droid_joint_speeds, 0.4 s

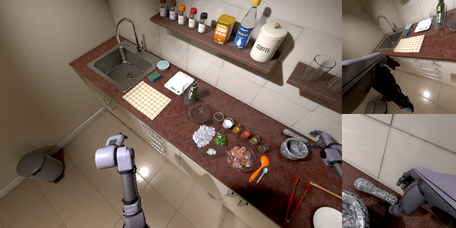R joints 6 45 61 36 -26 34, 488 -691 943, 31 8 -95, 71 -68 18, 57, tips 15 11 125, 24 83 125, 5 83 125, -11 40 66, -27 38 60. L joints 28 27 95 26 -86 2, 593 425 1128, 0 0 -100, -100 0 0, 96, tips 15 12 123, 26 -105 124, 5 -106 125, -16 -106 122, -40 -102 103. Torso joints 611. Base. Camera 277 231 1896, 52 -8 -85, -19 -98 -2

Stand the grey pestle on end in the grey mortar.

[0.10, -0.09, 0.00, -0.11, -0.05, 0.01, 0.40, 0.000, 0.000, 0.000, 0.000, 0.000, 0.000, 0.000, 0.000, 0.000, 0.000, 0.000, 0.000, 0.000, 0.000, 0.000, 0.00, 0.00, 0.00, 0.00, 0.00, 0.00, 0.00, 0.000, 0.000, 0.000, 0.000, 0.000, 0.000, 0.000, 0.000, 0.000, 0.000, 0.000, 0.000, 0.000, 0.000, 0.000, 0.000, 0.000, 0.000, 0.000]
